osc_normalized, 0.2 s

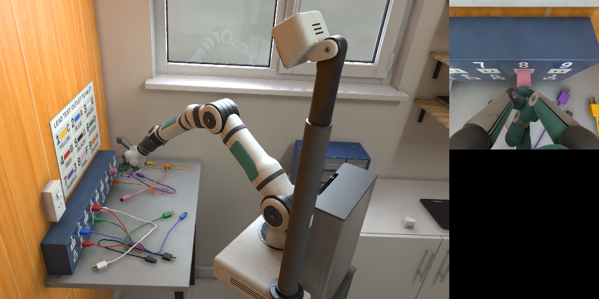R 838 20 93, 56 43 -71, -10 -82 -57, 11, tips 0 24 108, -22 9 81, 2 7 138, 4 -8 128, -10 -1 138. Base. Camera -284 824 944, 51 -72 -48, -80 -60 5

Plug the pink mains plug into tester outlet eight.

[-0.009, -0.002, 0.004, 0.000, 0.000, 0.000, 0.75, 0.000, 0.000, 0.000, 0.000, 0.000, 0.000, 0.000, 0.000, 0.000, 0.000, 0.000, 0.000, 0.000, 0.000, 0.000, -0.001, 0.000, -0.001]
